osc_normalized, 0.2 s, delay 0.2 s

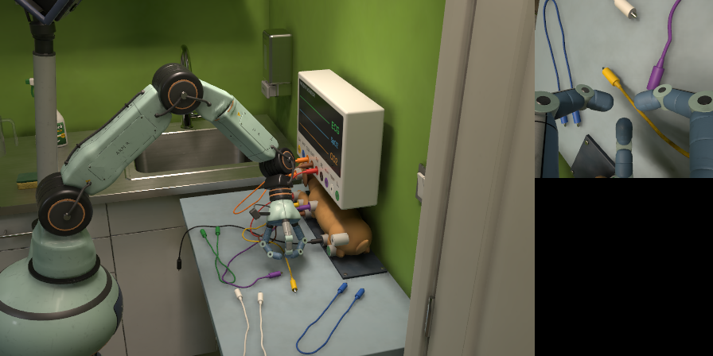R 497 -73 54, -6 -60 -80, 8 79 -61, 25, tips 0 -20 133, 18 10 133, -18 10 132. Camera 130 -1302 887, 23 88 -43, 97 -25 -1

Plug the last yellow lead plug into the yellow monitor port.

[0.004, -0.033, -0.006, -0.001, -0.001, -0.014, 0.65, 0.000, 0.000, 0.000, 0.000, 0.000, 0.000, 0.000, 0.000, 0.000]
